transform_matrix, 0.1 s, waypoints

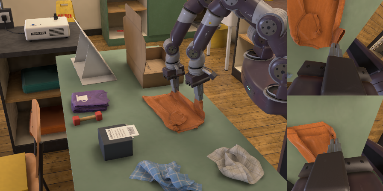R 435 -178 54, -12 -7 -99, -87 -47 14, 3. L 337 -12 102, -14 -6 -99, -83 -54 15, 2. Base. Camera 491 1341 815, 6 -88 -47, -100 -6 -1
right matrix: 0.475 -0.872 -0.120 0.435 -0.880 -0.470 -0.066 -0.178 0.001 0.137 -0.991 0.054; gripper: 0.003
left matrix: 0.542 -0.829 -0.137 0.337 -0.840 -0.538 -0.065 -0.012 -0.020 0.150 -0.988 0.102; gripper: 0.002
base: 0.000 0.000 0.000

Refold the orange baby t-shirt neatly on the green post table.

right matrix: 0.475 -0.866 -0.157 0.443 -0.880 -0.468 -0.079 -0.175 -0.006 0.176 -0.984 0.055; gripper: 0.004
left matrix: 0.560 -0.820 -0.116 0.360 -0.828 -0.559 -0.050 0.000 -0.024 0.124 -0.992 0.103; gripper: 0.000
